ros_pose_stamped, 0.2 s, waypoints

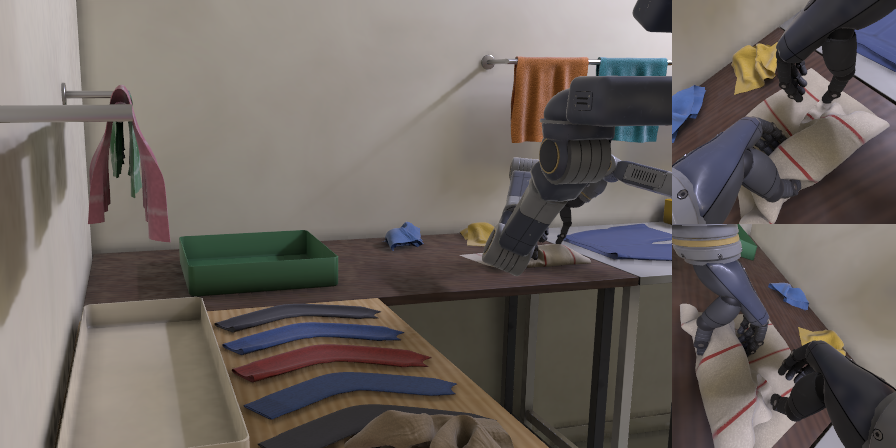R 623 -80 51, -6 16 -99, 74 67 6, 30, tips 15 25 124, 21 69 125, 4 70 125, -13 70 122, -28 72 109. L 566 15 27, -24 -15 -96, -97 9 23, 54, tips 15 -13 125, 21 -83 126, 4 -81 126, -12 -77 122, -28 -78 109. Base. Camera -1116 980 468, 95 -25 -19, -26 -97 0
right_pose: {position: {x: 0.6228, y: -0.0796, z: 0.0508}, orientation: {x: -0.403, y: -0.911, z: -0.060, w: 0.059}}
right_gripper: {position: 0.0296}
right_thumb: {thumb_x: 0.0148, thumb_y: 0.0248, thumb_z: 0.1243}
right_index: {index_x: 0.0207, index_y: 0.0691, index_z: 0.1248}
right_middle: {middle_x: 0.0036, middle_y: 0.0695, middle_z: 0.1251}
right_ring: {ring_x: -0.0127, ring_y: 0.0696, ring_z: 0.1216}
right_little: {little_x: -0.0280, little_y: 0.0719, little_z: 0.1088}
left_pose: {position: {x: 0.5664, y: 0.0154, z: 0.0271}, orientation: {x: 0.675, y: -0.724, z: -0.030, w: 0.139}}
left_gripper: {position: 0.0536}
left_thumb: {thumb_x: 0.0151, thumb_y: -0.0131, thumb_z: 0.1246}
left_index: {index_x: 0.0214, index_y: -0.0827, index_z: 0.1259}
left_middle: {middle_x: 0.0039, middle_y: -0.0807, middle_z: 0.1255}
left_ring: {ring_x: -0.0124, ring_y: -0.0775, ring_z: 0.1216}
left_little: {little_x: -0.0279, little_y: -0.0783, little_z: 0.1091}
base: {forward: 0.0000, left: 0.0000, turn_left: 0.000}

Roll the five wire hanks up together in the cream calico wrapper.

right_pose: {position: {x: 0.6191, y: -0.0822, z: 0.0641}, orientation: {x: -0.425, y: -0.899, z: -0.078, w: 0.065}}
right_gripper: {position: 0.0294}
right_thumb: {thumb_x: 0.0150, thumb_y: 0.0247, thumb_z: 0.1243}
right_index: {index_x: 0.0206, index_y: 0.0692, index_z: 0.1248}
right_middle: {middle_x: 0.0036, middle_y: 0.0696, middle_z: 0.1250}
right_ring: {ring_x: -0.0127, ring_y: 0.0697, ring_z: 0.1215}
right_little: {little_x: -0.0280, little_y: 0.0721, little_z: 0.1088}
left_pose: {position: {x: 0.5659, y: 0.0154, z: 0.0266}, orientation: {x: 0.676, y: -0.724, z: -0.025, w: 0.138}}
left_gripper: {position: 0.0501}
left_thumb: {thumb_x: 0.0150, thumb_y: -0.0149, thumb_z: 0.1245}
left_index: {index_x: 0.0205, index_y: -0.0815, index_z: 0.1259}
left_middle: {middle_x: 0.0039, middle_y: -0.0792, middle_z: 0.1254}
left_ring: {ring_x: -0.0123, ring_y: -0.0763, ring_z: 0.1216}
left_little: {little_x: -0.0278, little_y: -0.0788, little_z: 0.1091}
base: {forward: 0.0001, left: 0.0001, turn_left: 0.000}
